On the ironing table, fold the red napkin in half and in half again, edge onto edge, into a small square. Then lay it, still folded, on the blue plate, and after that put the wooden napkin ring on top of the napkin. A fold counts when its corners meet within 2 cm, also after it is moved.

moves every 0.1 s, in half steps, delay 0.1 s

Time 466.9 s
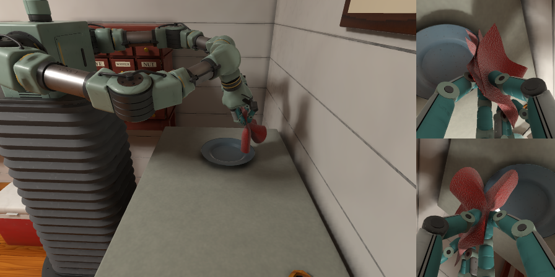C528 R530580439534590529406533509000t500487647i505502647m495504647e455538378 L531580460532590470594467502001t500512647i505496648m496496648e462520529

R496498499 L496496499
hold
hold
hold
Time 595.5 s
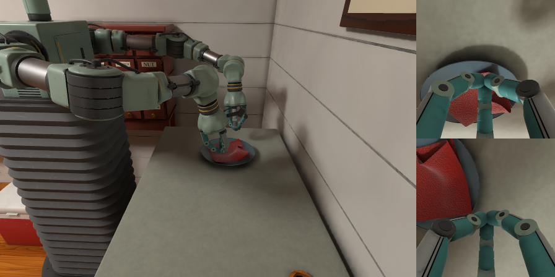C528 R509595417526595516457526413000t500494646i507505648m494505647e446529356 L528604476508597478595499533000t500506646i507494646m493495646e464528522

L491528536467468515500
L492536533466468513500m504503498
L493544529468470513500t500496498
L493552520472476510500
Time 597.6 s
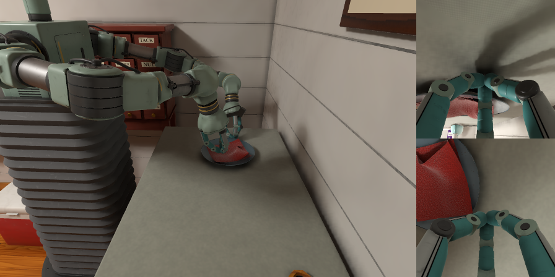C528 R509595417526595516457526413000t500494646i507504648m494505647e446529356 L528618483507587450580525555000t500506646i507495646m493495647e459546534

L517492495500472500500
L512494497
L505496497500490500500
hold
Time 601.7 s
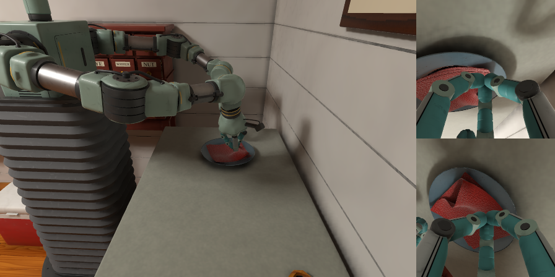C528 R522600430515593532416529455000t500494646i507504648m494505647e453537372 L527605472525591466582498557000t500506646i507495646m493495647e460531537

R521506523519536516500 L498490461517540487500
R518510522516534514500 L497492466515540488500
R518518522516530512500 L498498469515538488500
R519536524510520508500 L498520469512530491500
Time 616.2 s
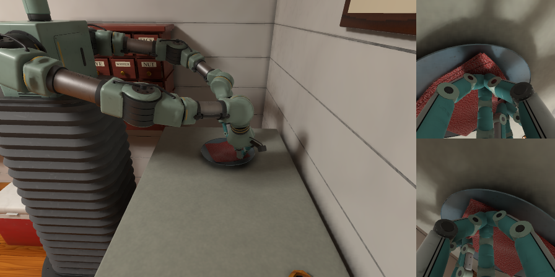C528 R530614439515589542404523483000t500495647i505503649m495504648e456548391 L526614462524592471596483524000t500504648i504495647m494496648e463535524

L493498512
R495504497 L495498512
hold
L497500505
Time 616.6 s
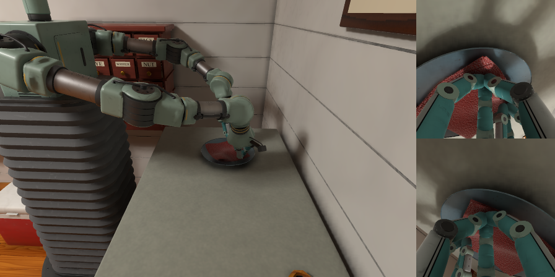C528 R530614439515590542404523483000t500495647i505503649m495504648e456548391 L526614464524593471596483524000t500504648i504495648m494496648e462535526

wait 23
R495490497 L496494501
R495476495 L497486503
R495456489496504499500 L497474503
R491442482494508500500 L497464503
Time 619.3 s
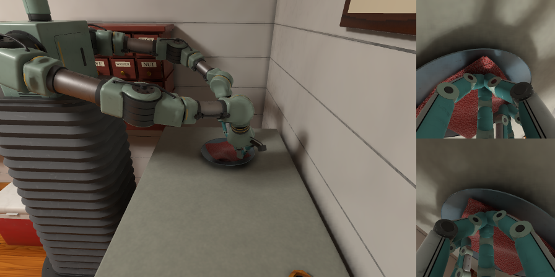C528 R530613439514590542404523483000t500495646i505503649m496504648e456547390 L526613464524593471596483524000t500504648i504495648m494496648e462534527

R488440462488516501500 L497458511
R485446444484526502500 L500458525
R486454433480530501500t500504498i494497495m505495495 L503464534
R486460431480532501500t500502499i495498496m503496496 L504472538t500501499i500502499m502502499
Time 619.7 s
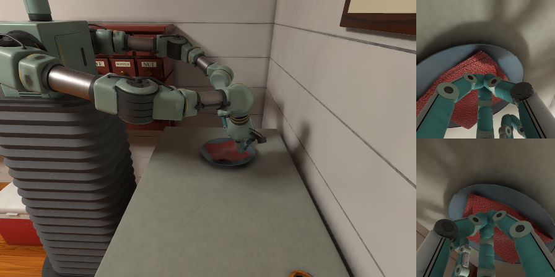C528 R529604434517592535403522490000t500495646i505503649m496504648e455541382 L526608466524593471596483524000t500504648i504495648m494496648e462530529

R488464439482528501500i496498496m503497496 L503478532m501501499
R489470451486522502500t500505497i492496495m506495495 L501484527t500501499
R492482469490514501500t500504497i493497496m506495496 L498490515t500497497i496503497m505502497
L498494509t500495497i494504496m506503496
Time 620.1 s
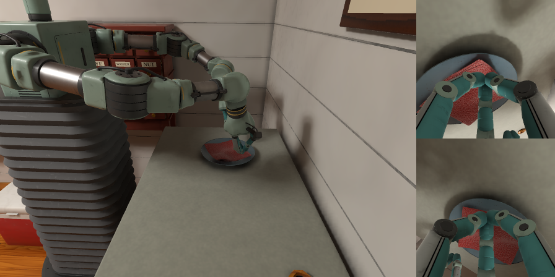C528 R528598423521595522402521504000t500494647i507504648m494505648e454535374 L527604472524593471596483524000t500507648i507495648m493496648e462528533

Li493504496m507504496
hold
R496496501
hold
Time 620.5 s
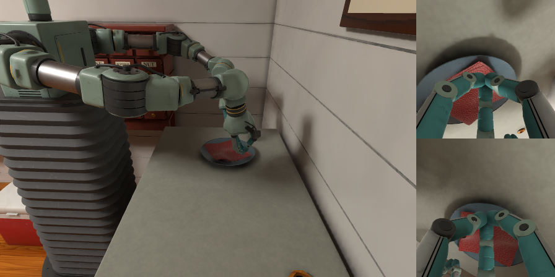C528 R528598421522596519402521506000t500494646i507504648m494505648e454534373 L527604473524593471596483524000t500507647i506496647m493496648e461528534

Rt500503498i494497496 L497500505497494503500
L498502515492486508500
L501508527488478516500
Rm505496497 L504510536483472521500
L504512538481468522500
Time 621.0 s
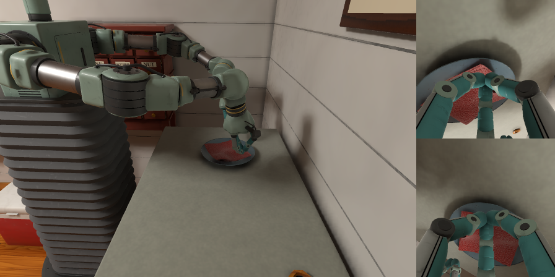C528 R527597421522596519402521506000t500494646i507504648m494505647e454534373 L528604475522593469594488531000t500507647i506496647m493496648e461529535

L504512538480464524500i494503497
L504514536480464524500m507503497
L503516532480464524500
L501524527480464520500
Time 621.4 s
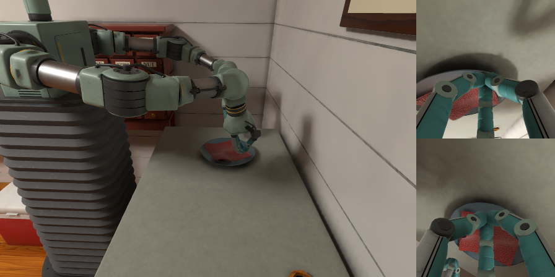C528 R528597421522596519402521506000t500494646i507504648m494505647e454534373 L529607481516591462587505549000t500507647i506495647m493496648e460534538

L502536522481460515500
L500544515482460511500m506503496
L498544509486464508500
L497532505489474507500
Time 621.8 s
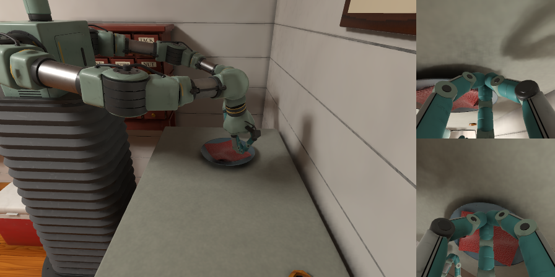C528 R528597421522596519402521506000t500494646i507504648m494505647e454534373 L530613484516588456573520565000t500507647i506495647m493496648e458540540

Ri494498497 L496518501
L496506499498494501500
hold
L496496499
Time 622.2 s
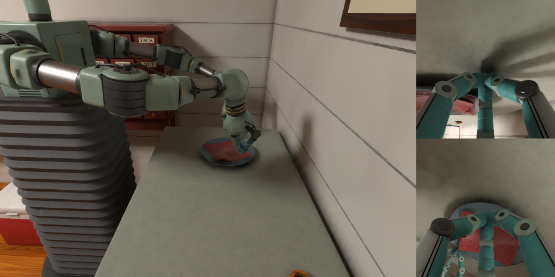C528 R528597421522596519402521506000t500494646i507504648m494505647e454534373 L530617485518587453565525572000t500507647i506495647m493496647e457544541

L496496501500500500500
Li495504497
hold
L496496499500498500500
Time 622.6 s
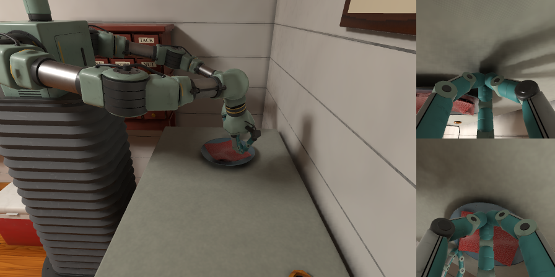C528 R528597421522596519402521506000t500494646i507504648m494505647e454534373 L530617485519587453564525572000t500507647i506495647m493496647e457544541

L489496499500488500500t500496498
L484496502500478500500
L476496502500468500500
L472496505500462500500
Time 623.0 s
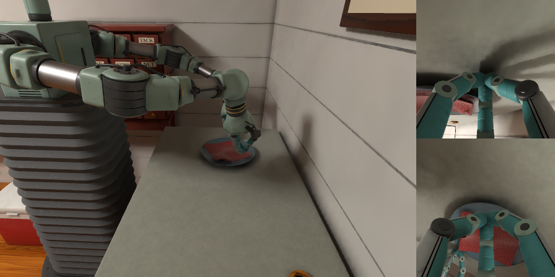C528 R528598421522596519402521506000t500494646i507504648m494505647e454534373 L529617485521587454560525576000t500507647i506496647m493496647e457543543

L473494501500462500500i495503497
L478494502500466500500
L484496500500478500500
hold
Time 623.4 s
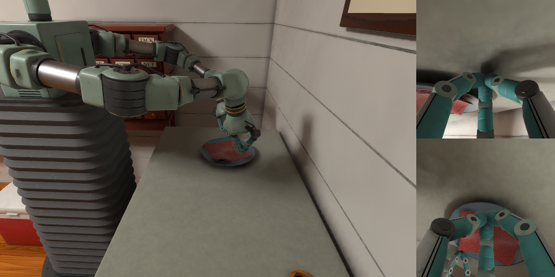C528 R527597421522596519402521506000t500494646i507504648m494505647e454534373 L526617486530587460543525587000t500507647i506495647m493496647e455540549

hold
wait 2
Rt500500499i498500499m501499498
Rt500510496i499501500m500499500
Rt500520494i504506505m498500502
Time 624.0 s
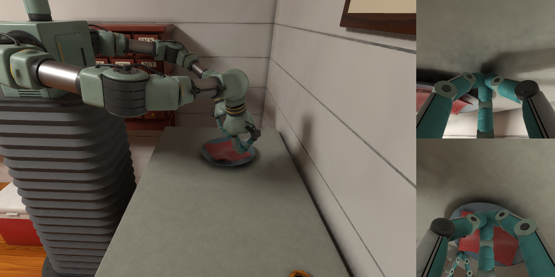C528 R528597421522596519402521506000t500493646i507505648m494505647e454534373 L525617486532587461539525588000t500507647i506495647m493496647e455539550

Rt500528490i504507506m489505508
Rt500530486i506507506m489503507
Rt500520489i502503503m492501504
Rt500511493i498500500m499499501
